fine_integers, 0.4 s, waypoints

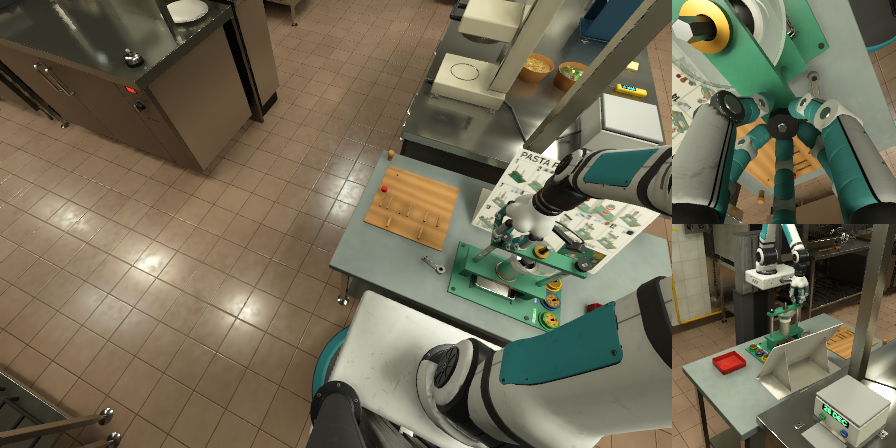R 454 -65 270, 0 0 -100, -4 100 0, 30, tips 0 -29 151, 20 -7 151, 12 16 150, -11 16 150, -20 -5 150. Base. Camera 1 213 890, 43 19 -88, 41 -91 0
45372,-6485,26967,-610,31383,-36,2964,0,-2860,15061,2032,-721,15054,1218,1587,14972,-1133,1631,15028,-2050,-509,14992,0,0,0

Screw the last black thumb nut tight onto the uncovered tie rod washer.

45542,-6542,26896,12599,28747,-62,1503,0,-2856,15064,1658,-399,14827,944,1281,14817,-905,1329,14888,-1581,-377,14812,-1,-9,0
